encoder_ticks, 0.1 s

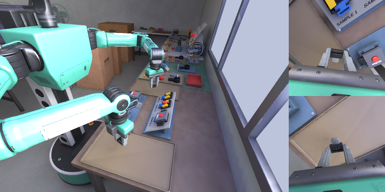R joints 84 54 -90 111 -95 87 -12, 541 -265 67, 0 -1 -100, 93 -36 0, 33. L joints 85 42 -87 105 86 -90 20, 571 185 91, 1 0 -100, -68 -73 0, 33. Torso joints 565. Base. Camera 720 -558 521, -23 79 -57, 96 29 3
3002,2663,1028,3310,964,3040,1912,33,3017,2530,1055,3244,3026,1025,2271,33,565,0,0,2048

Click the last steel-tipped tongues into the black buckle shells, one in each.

3004,2639,1025,3354,961,3045,1894,0,3019,2494,1048,3299,3027,1024,2187,24,565,0,0,2048
